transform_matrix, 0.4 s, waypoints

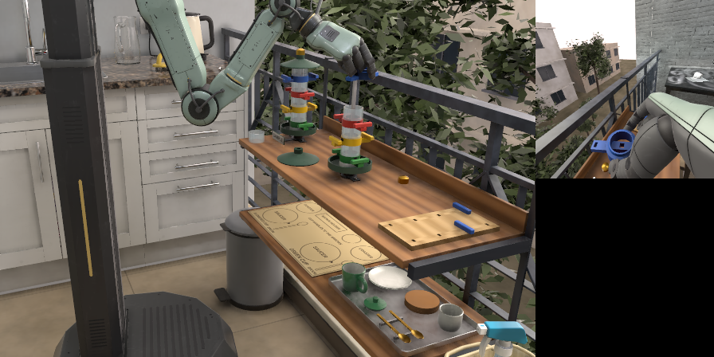R 607 -142 316, 58 25 -78, 39 -92 0, 32, tips 19 21 149, 19 90 150, 8 53 76, -14 51 68. Base. Camera 78 -1511 570, 19 91 -36, 98 -20 1
matrix: 0.713 0.393 0.581 0.607 0.305 -0.920 0.247 -0.142 0.632 0.001 -0.775 0.316; gripper: 0.032; thumb: 0.019 0.021 0.149; index: 0.019 0.090 0.150; middle: 0.008 0.053 0.076; ring: -0.014 0.051 0.068
base: 0.000 0.000 0.000

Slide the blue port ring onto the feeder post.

matrix: 0.775 0.098 0.625 0.610 0.076 -0.995 0.061 -0.087 0.628 0.001 -0.778 0.338; gripper: 0.016; thumb: 0.020 0.042 0.145; index: 0.022 0.070 0.146
